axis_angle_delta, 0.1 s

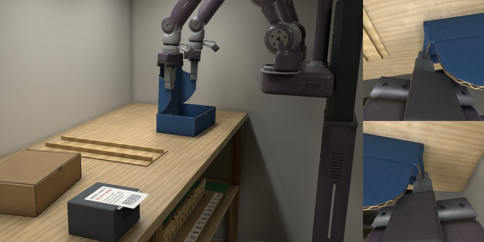R 454 -130 194, 3 -1 -100, 25 -97 2, 3. L 474 128 193, 3 1 -100, -39 -92 -2, 3. Base. Camera -66 1654 447, 30 -93 -23, -95 -31 2

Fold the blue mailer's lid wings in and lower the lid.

right position: -0.2 0.7 -0.1; rotation: 0.06 -0.05 -1.00 6.5; gripper: 0.6
left position: -0.3 -0.6 -0.1; rotation: -0.06 -0.05 1.00 6.5; gripper: 0.5
base: 0.0 0.0 0.0
